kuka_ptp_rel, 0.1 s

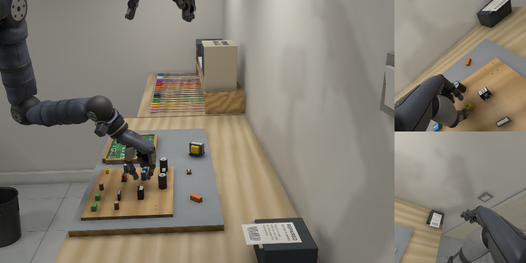R joints 104 12 -74 82 -114 96 -115, 592 12 528, 0 0 -100, 100 0 0, 96, tips 15 -12 123, 21 106 124, 4 106 125, -13 107 122, -28 104 102. L joints -11 16 -11 117 -8 -72 36, 429 247 68, 0 0 -100, -95 -31 0, 9, tips 15 -30 124, 15 -64 126, 7 -43 74, -10 -40 66, -21 -39 60. Torso joints 832. Camera 878 -752 585, -26 91 -34, 96 27 -2

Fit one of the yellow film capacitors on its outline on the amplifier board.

; hold
